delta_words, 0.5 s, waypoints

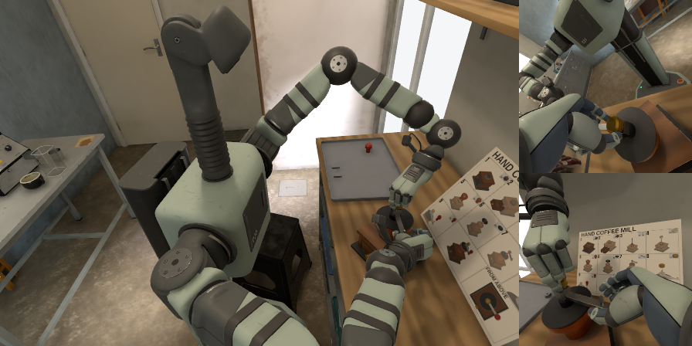R 295 595 478, 9 53 84, 100 -2 -10, 30, tips 12 18 104, 18 61 105, 3 61 105, -10 61 102. L 299 567 552, 0 100 0, 84 0 55, 12, tips 14 -21 104, 13 -55 105, 6 -38 55, -8 -35 49. Base. Camera 780, -7 61 79, 99 12 0

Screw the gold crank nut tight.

R left 1 near 1 tipaway 0 open 1t500500500i500501500m500500500r500501500 L left 1 cw 49 close 12t499495499i501507499m500500500r500499500 B500500500
